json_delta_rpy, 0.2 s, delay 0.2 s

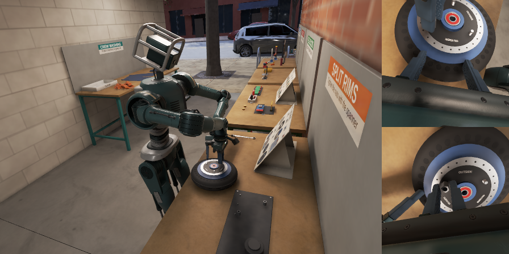R 368 -73 97, 0 0 -100, -4 -100 0, 19. L 319 -18 72, 16 -70 -69, -98 -22 0, 70. Base. Camera 630 -1032 749, -36 83 -41, 93 37 -8

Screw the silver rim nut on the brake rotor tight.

{"right": {"position": {"x": -0.3, "y": 0.1, "z": 0.2}, "rotation": {"roll": 0.1, "pitch": 0.0, "yaw": 20.8}, "grip": 0.08}}
